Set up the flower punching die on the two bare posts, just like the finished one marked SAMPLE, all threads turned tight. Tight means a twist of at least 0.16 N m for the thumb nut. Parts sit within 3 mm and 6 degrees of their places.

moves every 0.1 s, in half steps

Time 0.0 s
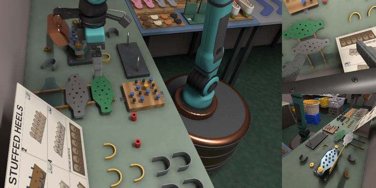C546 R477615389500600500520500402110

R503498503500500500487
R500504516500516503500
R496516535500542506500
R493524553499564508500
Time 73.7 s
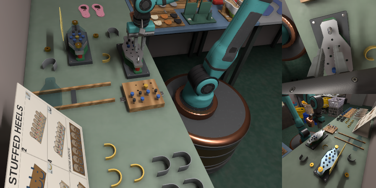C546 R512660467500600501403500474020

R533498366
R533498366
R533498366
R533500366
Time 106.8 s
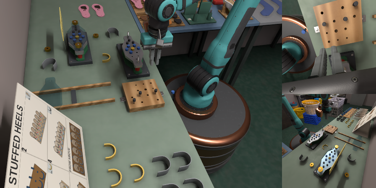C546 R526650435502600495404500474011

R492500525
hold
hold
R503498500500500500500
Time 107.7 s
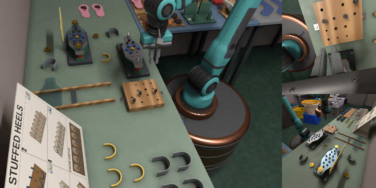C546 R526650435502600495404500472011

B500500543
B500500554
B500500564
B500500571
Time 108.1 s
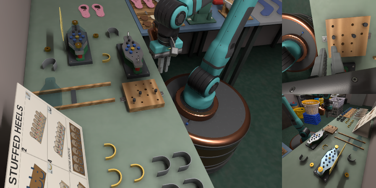C546 R536650422503600496409500458011

B500500576
B500500577
B500500576
B500500572
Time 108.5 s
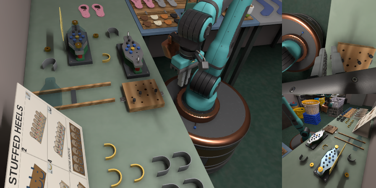C546 R554650405503600496421500439011

B500500565
B500500556
B500500545
B500500532
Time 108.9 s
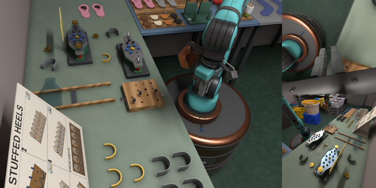C546 R569650395504600497433500426011

B500500518
hold
hold
hold
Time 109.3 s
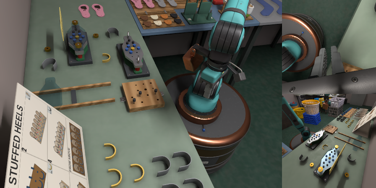C546 R573650394504600497435500424011

R516500497500494500517 B500500500
R532502491500486500500
R559510483500472500500
R583520474500458500500
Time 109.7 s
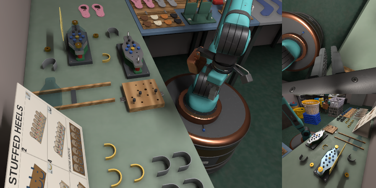C546 R578651392504600498443500418011

R600540466500438500500
R608558463500420500500
R603580464499404498500
R596596465499394498500
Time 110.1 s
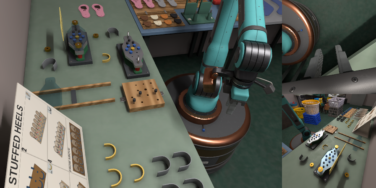C546 R595661386504600500484501401028

R584610472499386496500
R578620480501382492500
R574624497505380485500
R570628517512380477500
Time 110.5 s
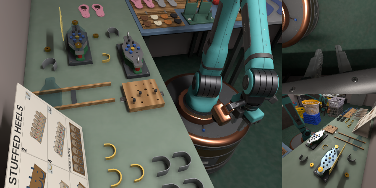C546 R608680382507600506548501412028

R558626540521384472500
R542624559528390471500
R523618575536398474500
R505612585541410478500
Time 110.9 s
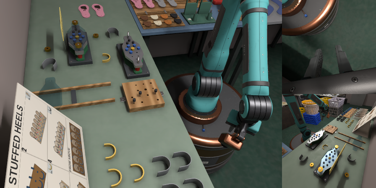C546 R614701392512595529591502458028

R490602590547426481500
R483594591551446485500
R488584590553466488500
R496576585555484490500
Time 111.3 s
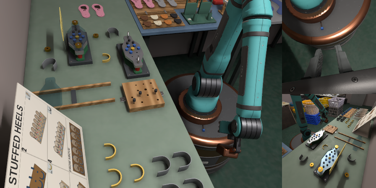C546 R612717406507582557599500487028

R501570581556494491500
R501564575554500493500
R499560569553500494500
R497556564553500494500
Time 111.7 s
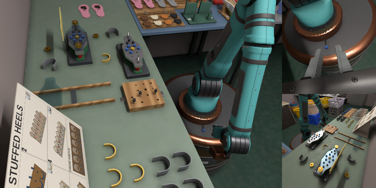C546 R612728418509560579599500488028

R494558558550500494500
R492560552547500496500
R489564546541500496500
R487568540539500496500
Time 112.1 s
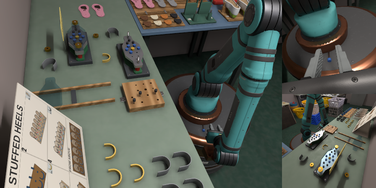C546 R611738426511537592599500488028

R485582534531500497500
R484592530523500499500
R484596524513500500500
R487590519
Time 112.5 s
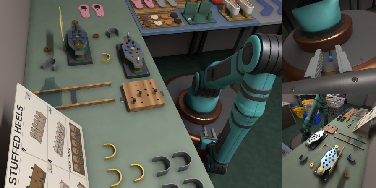C546 R609753431512523597599500488028

R490570513
R494550511
R495528507
R498512504
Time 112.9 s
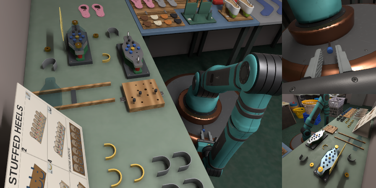C546 R608761432512523597599500488028

hold
hold
hold
R500508513
R502516524499498498500
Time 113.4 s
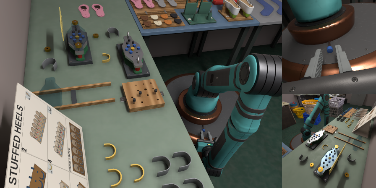C546 R608762433511524596599500488028

R503518531
R504512529
R504508526
R501504523
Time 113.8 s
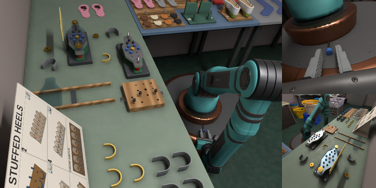C546 R608765438511524596599500489028

R502502517
hold
hold
hold
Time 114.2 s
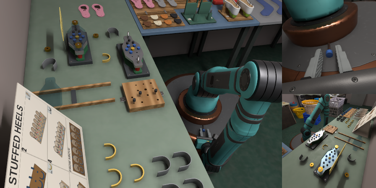C546 R608765439511524596599500489028

hold
R500498500498500501483
hold
hold
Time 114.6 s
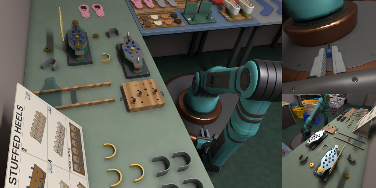C546 R608765439511525596599500489014

R500498503500500500500
R500498500
R500498497
R499498493
R498498489
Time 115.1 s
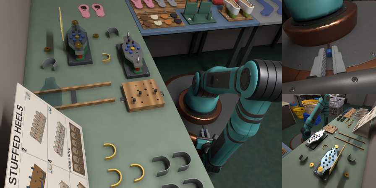C546 R608765438511524596599500489014

R498498489
R499498490
hold
hold
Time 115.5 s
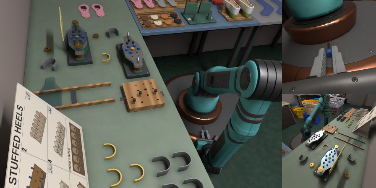C546 R608765437511524596599500489014

hold
hold
R500498503500500500510
R500498503500500500505
hold
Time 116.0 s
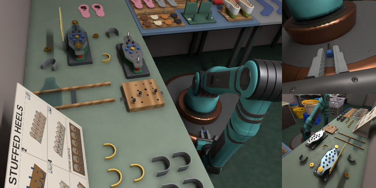C546 R608765437511524596599500489019

hold
R500498503504500499500
R500498506510500499500
R501498507511500498500
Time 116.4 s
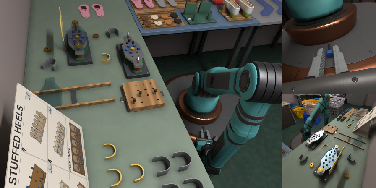C546 R608765437511521597599500489019

hold
R500498503504500499500
hold
hold
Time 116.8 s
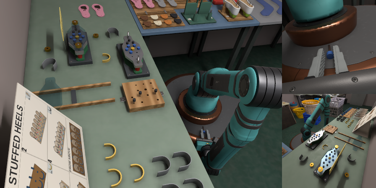C546 R608765438511518598599500489019

hold
hold
hold
hold
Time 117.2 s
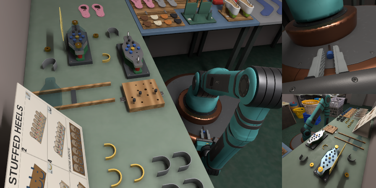C546 R608765437511518598599500489019

hold
hold
hold
hold
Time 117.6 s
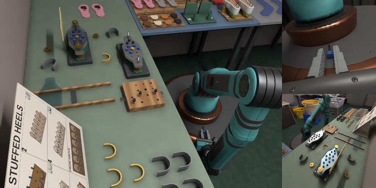C546 R608765437511518598599500489019

R501498502500500500491
hold
hold
hold
R499494498500500500495
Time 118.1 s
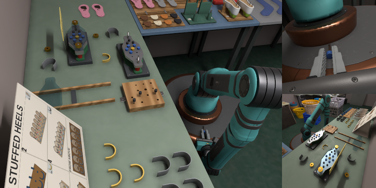C546 R608765438511518598599500489014

R498484491
R497472481
R496458471
R496456471
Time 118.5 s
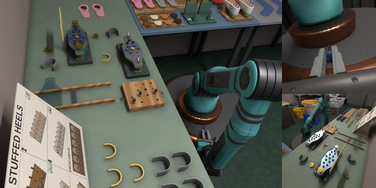C546 R608760434511518598599500489014

R499466480
hold
hold
hold
hold
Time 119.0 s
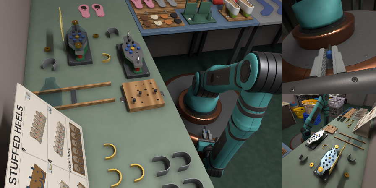C546 R608757432511518598599500489014

R502490493493500501500
R504478483486500502500
R510462468476500502500
R515446456467500505500
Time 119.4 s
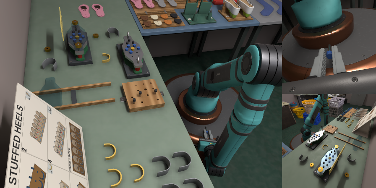C546 R608755430511524596599500489014

R516434444460500505500
R514426440456500504500
R510422441453500504500
R507420444453502504500
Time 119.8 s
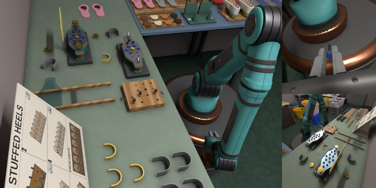C546 R610744420509547588599500489014

R506416442451502505500
R506414439450502506500
R505408435450502506500
R504404431449504505500
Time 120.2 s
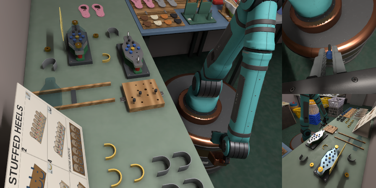C546 R611730410508570571599500488014

R501396428450504506500
R500390426450506506500
R496380425453508506500
R493370424454512508500
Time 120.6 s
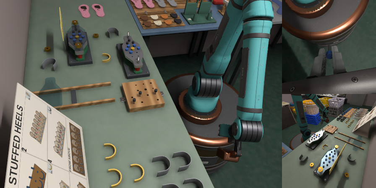C546 R611713398507587548599500485014

R486360425457520508500
R480354425458526510500
R470350428459534511500
R460350435462540511500
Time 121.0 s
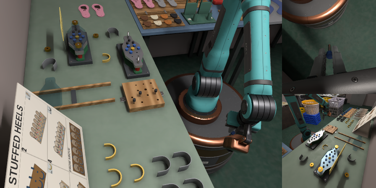C546 R608690385507597525596500472014

R452354447468546512500
R441362459474550512500
R422370477479556513500
R400376494484562512500
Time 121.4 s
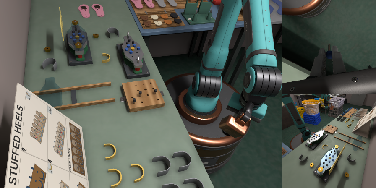C546 R599667377505600507585500447014

R373382512488572510500
R353390529491578511500
R341406545494584511500
R337422559496586511500
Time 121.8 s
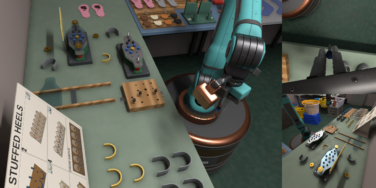C546 R577648380501600499555498417014

R341444573499586511500
R349464585501584510500
R353478600502582509500
R354486612502582509500
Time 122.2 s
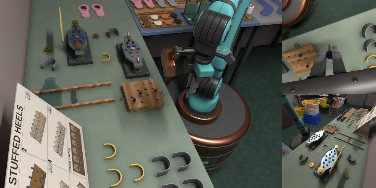C546 R552641393496600498510499401014

R357488628504582507500
R362490640504582507500
R375492649505580506500
R390494658507580505500
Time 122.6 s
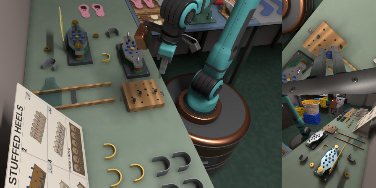C546 R529639414494600501465499406014

R414498664505578503500
R435500667504578502500
R453506669504578502500
R463508672506580500500
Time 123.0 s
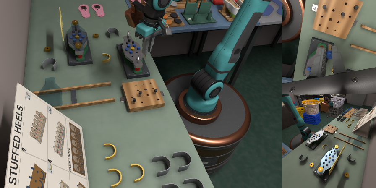C546 R517638441495600505428500431014

R469516672504578499500
R473522671504574499500
R477536649503558500500
R481548619503538500500
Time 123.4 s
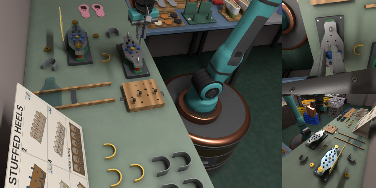C546 R512641465498600507407500462014

R487564580
R494576548503508500500
R498570525
R502556511
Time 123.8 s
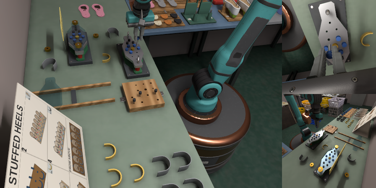C546 R510653478498600509403501474014

R502532506
hold
hold
hold
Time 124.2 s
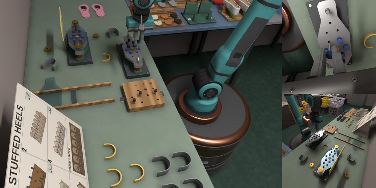C546 R510657478498600509403500474014

hold
R501516502
R501530502
R503536503
R503534503
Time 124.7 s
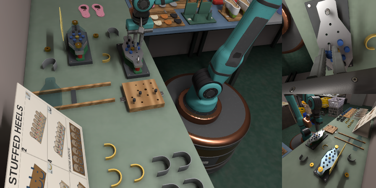C546 R510661479498600509403501474014

R503536500
R503544500
R503546500
R501540502
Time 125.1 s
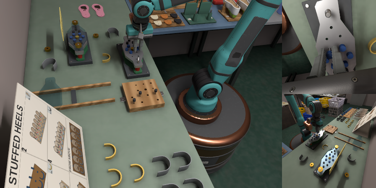C546 R510668479498600509403501474014

R501526502
hold
hold
hold
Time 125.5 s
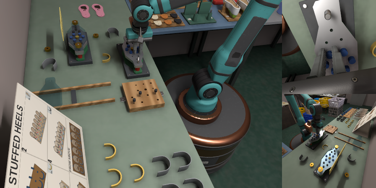C546 R510671479498600509403501474014

R503500500500500500510
R503500500500500500506
hold
hold
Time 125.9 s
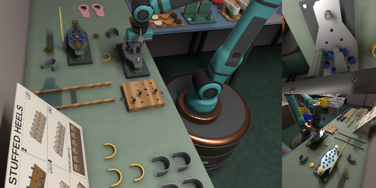C546 R510671479498600509403500474020

R502482499
R502454499
R503434479499500498500
R506432445497500500500
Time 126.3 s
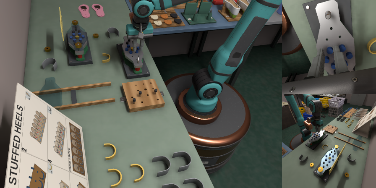C546 R510664477498600509403501474020

R508450408496500498500
R512472385496500498500
R512488373493500498500
R513496368
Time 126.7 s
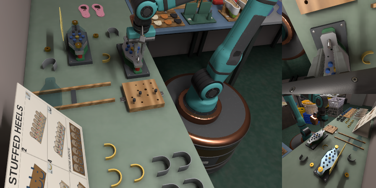C546 R512659459499600507403501474020

R513498365492500499500
R513498365492500499500
R513500365492498499500
R513500365493498498500
